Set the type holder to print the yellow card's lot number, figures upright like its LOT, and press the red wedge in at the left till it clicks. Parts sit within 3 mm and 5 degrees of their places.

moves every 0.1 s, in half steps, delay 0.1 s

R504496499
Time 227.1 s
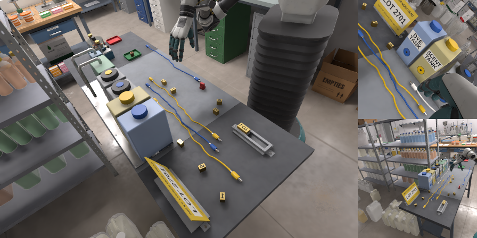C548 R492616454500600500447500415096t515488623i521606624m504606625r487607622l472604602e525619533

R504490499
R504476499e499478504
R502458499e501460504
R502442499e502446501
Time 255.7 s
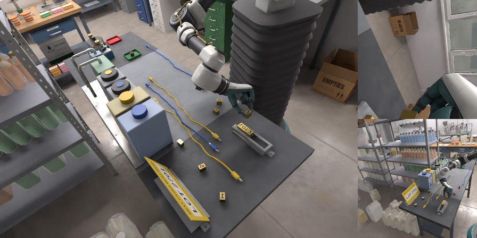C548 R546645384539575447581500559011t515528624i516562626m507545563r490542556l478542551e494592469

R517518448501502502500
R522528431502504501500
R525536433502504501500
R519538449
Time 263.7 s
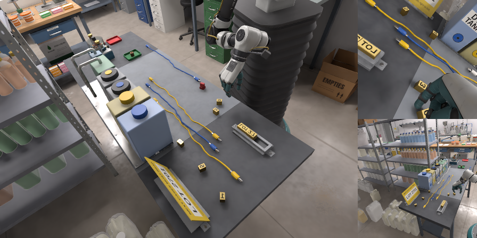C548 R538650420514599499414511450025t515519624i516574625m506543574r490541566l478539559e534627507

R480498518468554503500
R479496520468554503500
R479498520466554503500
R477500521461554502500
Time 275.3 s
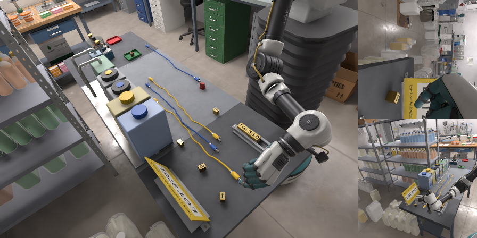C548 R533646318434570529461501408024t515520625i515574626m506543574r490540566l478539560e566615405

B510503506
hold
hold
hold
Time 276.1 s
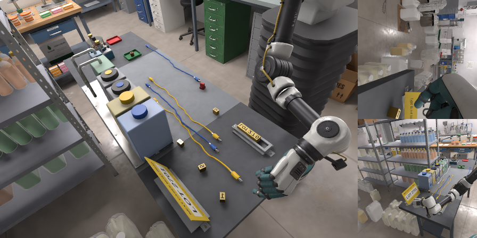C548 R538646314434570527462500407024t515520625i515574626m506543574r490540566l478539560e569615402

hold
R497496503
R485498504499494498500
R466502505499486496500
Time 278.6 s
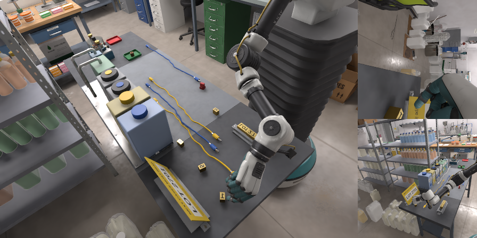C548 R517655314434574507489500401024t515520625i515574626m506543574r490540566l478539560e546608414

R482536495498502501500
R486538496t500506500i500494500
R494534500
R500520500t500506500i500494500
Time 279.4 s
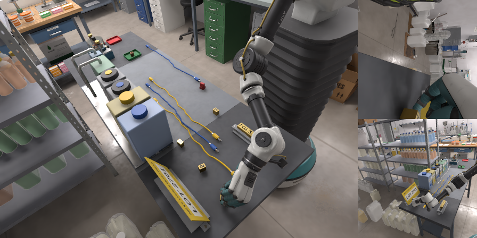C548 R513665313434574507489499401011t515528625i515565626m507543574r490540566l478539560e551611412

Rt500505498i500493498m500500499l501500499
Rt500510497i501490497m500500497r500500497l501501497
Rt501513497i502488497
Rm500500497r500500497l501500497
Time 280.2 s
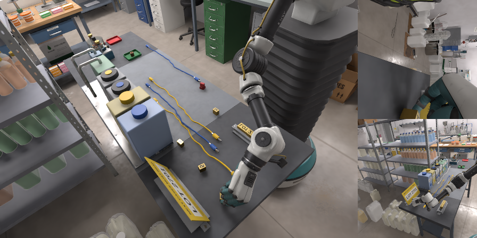C548 R513664313434574507489499401009t515529624i516563626m507544568r490540561l479540555e550611412

R499450502504498501500m500500497r500501497l500501498
R504438505510494499500
R508436508520486497500m500500497r500501498l500501498
R518440512531476493500
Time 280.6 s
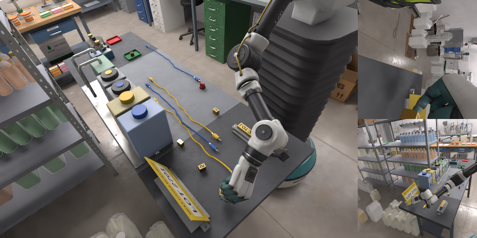C548 R513654313434574509493506400009t515529624i515563625m507544565r490541558l478541552e543605413

R529450515541466491500m500501498r500501498l500501499
R538462518547456489500
R545472519544452488500
R549482518540448487500
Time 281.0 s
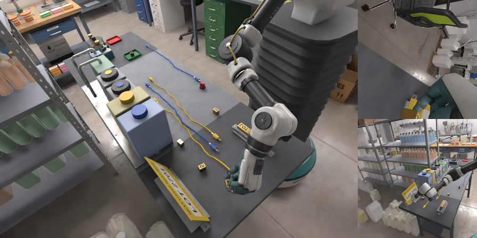C548 R520646316435575513521534408010t515529624i515563625m507545563r490542556l478542551e535596411

R550490517535448484500
R552496515531446483500
R554496514526444482500
R558496513522442481500
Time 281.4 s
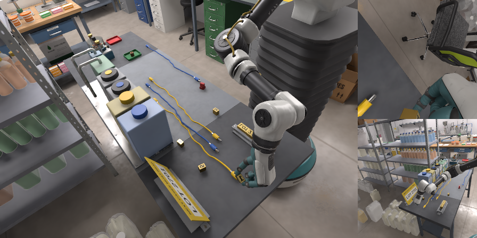C548 R530646319440580506556547432010t515529624i515563625m507545563r490542556l478542551e532590409

R560494512517442481500
R563494511515440479500
R565494511511440478500
R565496511506440478500
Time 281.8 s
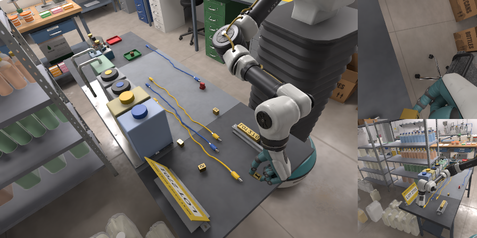C548 R542646320451587492583543465010t515529624i515563625m507545563r490542556l478542551e531587408

R567496510502442477500
R570496512499440473500
R570498514494442472500
R570498514492442473500
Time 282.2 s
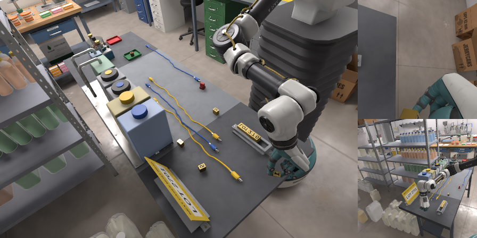C548 R557646322473593476596528502010t515529624i515563625m507545563r490542556l478542551e531586407

R570498514488444472500
R573498515486444471500
R573500517483446469500
R573500517481448468500
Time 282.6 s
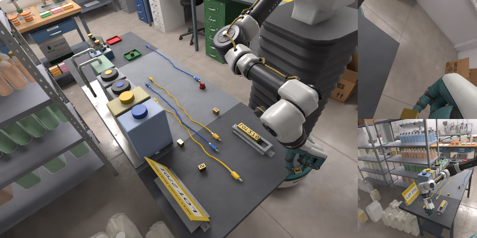C548 R572647324503593463593512536010t515529624i515563625m507545563r490542556l478542551e533588407

R571498518476450467500
R571496518474452468500
R569496518472454468500
R558494515475462472500
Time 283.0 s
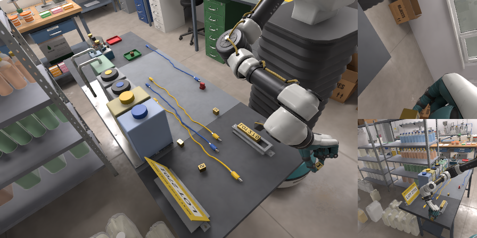C548 R587646326536581454577502563010t515529624i515563625m507545563r490542556l478542551e535592407

R543494511481474478500
R525494508490486486500
hold
hold
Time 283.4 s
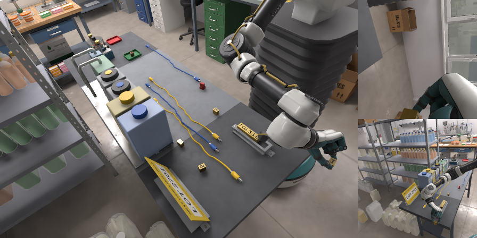C548 R593645328550572453569500572010t515529624i515563625m507545563r490542556l478542551e537594407

hold
hold
B499500500
B493498495
Rt500512497r500501500 B482496488
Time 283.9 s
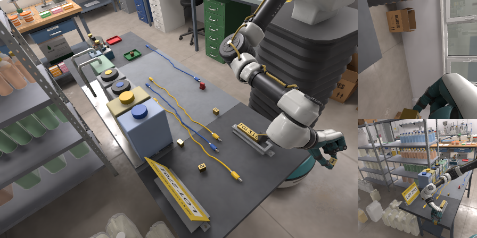C548 R592646328550573453569499572010t515529624i515563625m507545563r490542556l478542551e536594408

B470493479
B459490472
B452489467
B449488466
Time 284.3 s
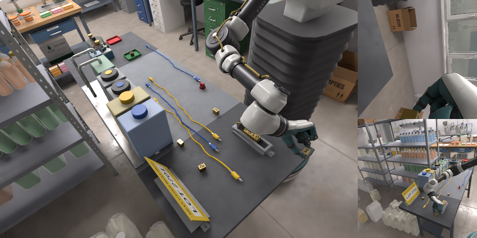C548 R571645344546573449575500567010t515529624i515563625m507545563r490543556l478542551e521593428

B452489467
B458490471
B468493478
B481496487
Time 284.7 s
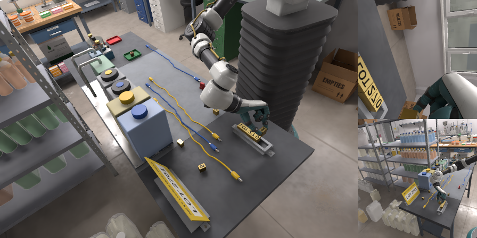C548 R549645366542572445580500560010t515529624i515563625m507545563r490543556l478542551e508595452

hold
hold
hold
hold
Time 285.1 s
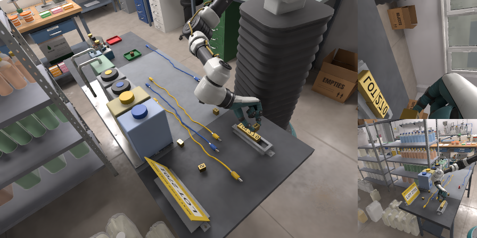C548 R549646366541573445580499559010t515529624i515563625m507545563r490543556l478542551e507595454

hold
hold
hold
hold
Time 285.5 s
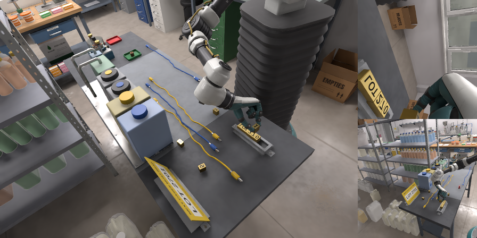C548 R548645367541572445580499559010t515529624i515563625m507545563r490543556l478542551e506594454

hold
hold
hold
R506500498
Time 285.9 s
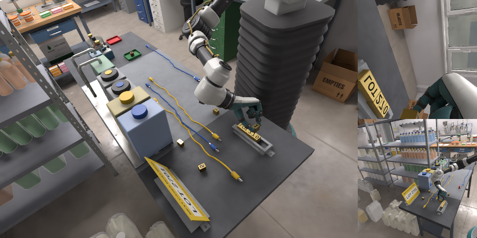C548 R548645366541572445580500559010t515529624i515563625m507545563r490543556l478542551e506594454

R513506494
R525518487502502501500
R532530481503502503500
R532536481
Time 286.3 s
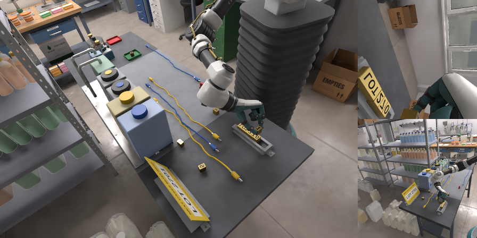C548 R552649364540573445581499559010t515529624i515563625m507545563r490543556l478542551e512600452

R525538485502500501500
R515530494
R506520498
R502508501
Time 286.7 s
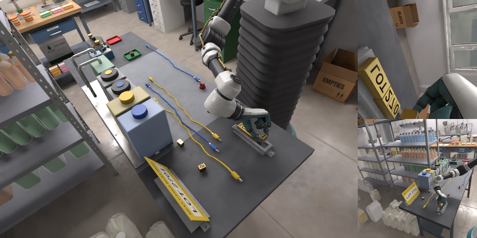C548 R555656362540574446581499559010t515529624i515563625m507545563r490543556l478542551e519605449

hold
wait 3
R501496502
R499496502
hold
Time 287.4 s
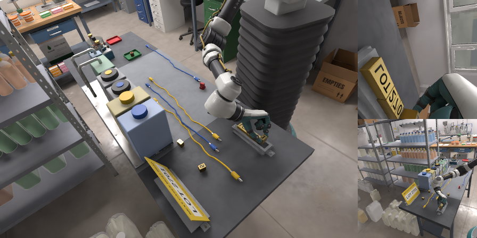C548 R555657362540574446581499559010t515529624i515563625m507545563r490543556l478542551e519606449

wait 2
R503498503
R502500506
R502504506
R501504504500502500500
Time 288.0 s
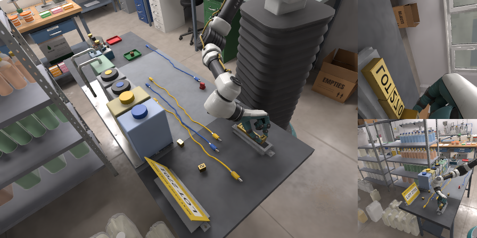C548 R555657362540574446581499559010t515529624i515563625m507545563r490543556l478542551e519606449

R501506504
R501508504
R501508504
R501508502
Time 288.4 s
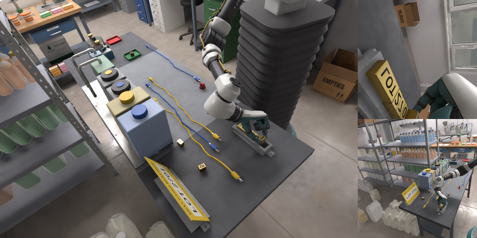C548 R554659362540574446581499558010t515529624i515563625m507545563r490543556l478542551e520606450

R501508502
R501510504
R501508504
R498502507
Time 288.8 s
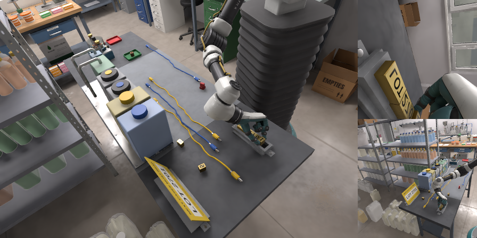C548 R554661363540574446581499558010t514529624i515563625m507545563r490543556l478542551e521607450

R498498507
hold
hold
hold
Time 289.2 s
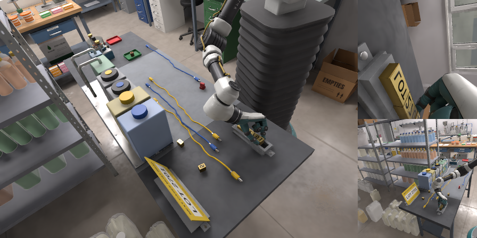C548 R554662363540574446581499558010t514529624i515563625m507545563r490543556l478542551e520607450

hold
R501498504
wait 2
R499498504t501507498i501494498
R500496506t500501500i500499500
R500486506t500498500i500502500
R502472506t500496500i500504500
R511444511499508502500t501492500i500509500m500500502r500499502l500500501
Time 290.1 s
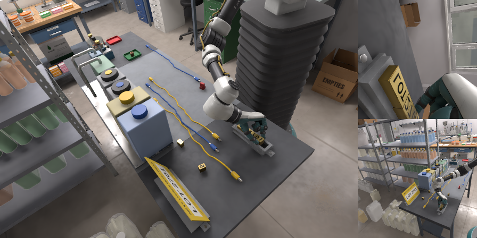C548 R553660364539574446581499558014t514526625i515565625m507545563r490543556l478542551e518606451

R525428522501518504500t501492500i500509500
R544430540503532503500t501495500m500498507r500498506l501498505
R558446552503542503500i500502500m500498508r500499504l500499503
R561464556502542501500m499500507l501498504
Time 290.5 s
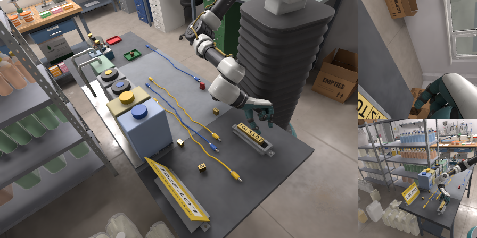C548 R560648370526576441591501541024t515519625i515574625m507543570r490541561l478540555e506598462

R552476546502532499500m499501504r500500502l501498503
R537488527501522498500t500501500l501499504
Rr500500502l500500502
R506498500m500500501r500500502
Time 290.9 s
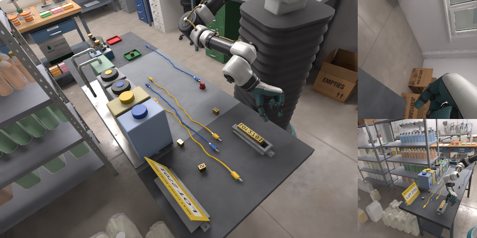C548 R567646376516577438597500526024t515520625i515574626m506543573r490541564l479539559e503596469

Rl500500501
Rr500500502
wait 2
R504498501
R504498499
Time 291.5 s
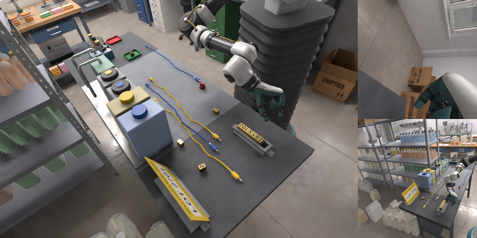C548 R567646376516577438597500526024t515520625i515574626m506543574r490541566l479539560e503596469

R504498499
hold
hold
B499500497
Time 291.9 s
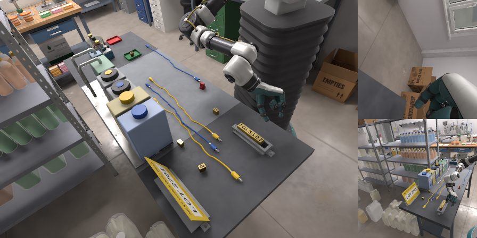C548 R567646376516577438597500526024t515520625i515574626m506543574r490541566l479539560e503597469

B496500489
B492500477
B488501464
B484501452
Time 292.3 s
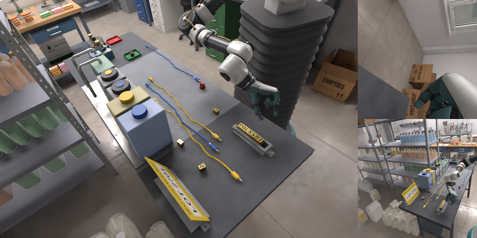C548 R559646381513577437598500520024t515520625i515574626m506543574r490541566l479539560e500597478

B480502443
B477502434
B475503428
B474503423
